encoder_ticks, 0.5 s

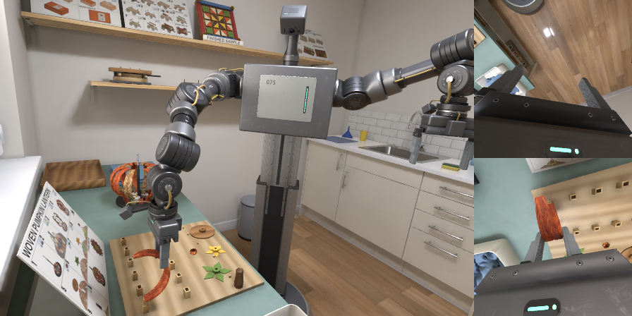R joints 83 7 -129 37 -58 23 -3, 671 -247 160, 2 -3 -100, -73 -68 0, 36. L joints 137 57 -133 117 -79 21 143, 433 430 443, 0 0 -100, 0 100 0, 110. Torso joints 880. Base. Camera 1226 43 598, -95 -19 -25, -21 97 7
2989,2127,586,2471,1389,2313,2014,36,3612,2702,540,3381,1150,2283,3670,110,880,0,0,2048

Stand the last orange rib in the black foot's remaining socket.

3119,2188,651,2628,1288,2286,2037,26,3612,2702,540,3381,1150,2283,3670,110,880,0,0,2048
